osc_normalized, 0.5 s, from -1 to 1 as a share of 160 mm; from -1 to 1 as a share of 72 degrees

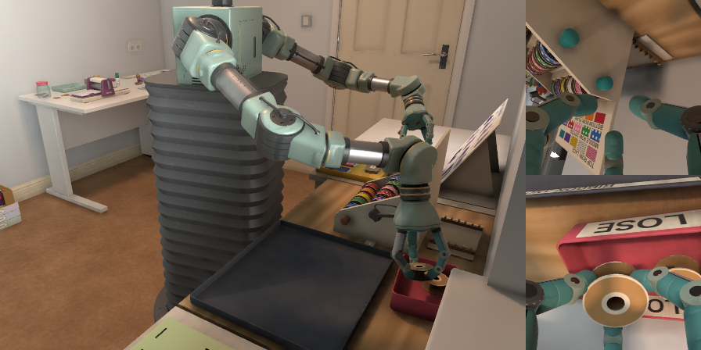R 630 -413 74, 18 -30 -94, 76 65 -6, 34, tips 0 -25 145, 22 12 145, -21 12 145. L 635 106 182, 22 -79 -58, 56 59 -58, 33, tips 0 25 146, 22 -12 146, -21 -12 146. Base. Camera 540 -1203 594, -28 88 -39, 95 31 1

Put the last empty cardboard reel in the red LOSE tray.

[0.049, -0.048, -0.163, 0.000, 0.000, 0.000, 0.74, 0.000, 0.000, 0.000, 0.000, 0.000, 0.000, 0.000, 0.000, 0.000, 0.000, 0.000, 0.000, 0.000, 0.000, 0.000, 0.52, 0.000, 0.000, 0.000, 0.000, 0.000, 0.000, 0.000, 0.000, 0.000, 0.000, 0.000, 0.000]
